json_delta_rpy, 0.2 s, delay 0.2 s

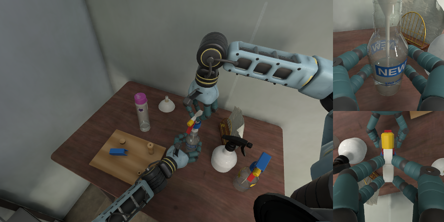R 414 -271 242, 1 0 -100, 90 43 1, 6, tips 18 -11 130, 19 11 130, -19 13 130, -19 -13 130. L 409 -266 69, 42 -89 -17, -90 -43 0, 49, tips 18 31 130, 19 -34 131, -19 -34 131, -19 31 131. Base. Head -23 47. Camera 126 -33 639, 63 -26 -73, -39 -92 0

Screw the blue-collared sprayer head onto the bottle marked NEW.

{"right": {"position": {"x": -1.6, "y": 2.9, "z": -5.8}, "rotation": {"roll": -1.7, "pitch": -0.3, "yaw": 0.0}, "grip": 0.00}, "left": {"grip": 0.31}}
